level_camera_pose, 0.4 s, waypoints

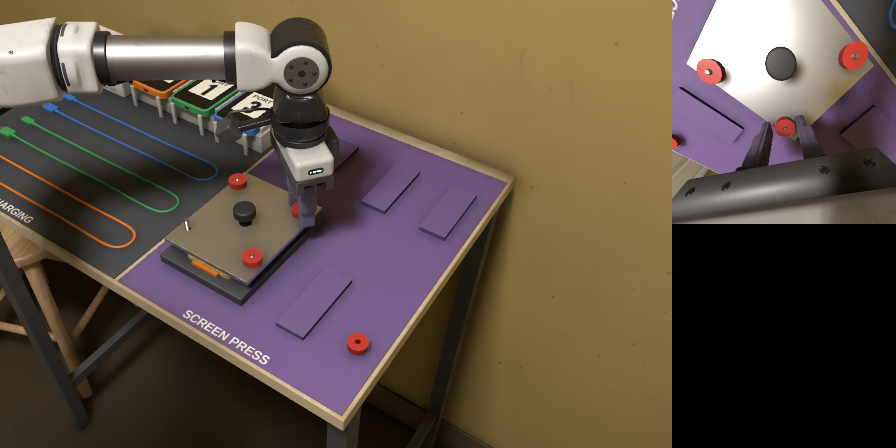R -31 569 624, 0 100 1, -35 -1 94, 33. Base. Camera 1471, 2 69 72, 100 -3 0
R492642406500600501465499594033 B500500500

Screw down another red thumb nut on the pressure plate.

R492642406500600501437499577033
